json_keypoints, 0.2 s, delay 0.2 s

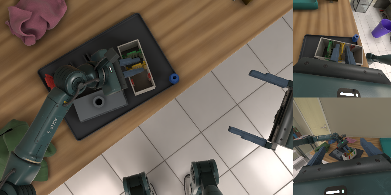R 418 -151 326, 54 84 -7, 84 -54 2, 110. L 572 47 89, 12 -76 -64, -99 -15 0, 18. Base. Camera 431 53 968, 6 -2 -100, -20 -98 1
{"right": {"points": [353.9, -252.1, 334.4, 363.4, -116.3, 324.6, 473.1, -185.9, 327.5]}, "left": {"points": [558.1, 137.7, 165.6, 553.4, 43.6, 88.9, 591.2, 49.5, 89.0]}, "base": [0.0, 0.0, 0.000]}

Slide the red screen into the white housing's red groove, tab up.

{"left": {"points": [554.3, 150.6, 195.5, 551.3, 56.5, 118.7, 588.9, 63.0, 118.8]}}
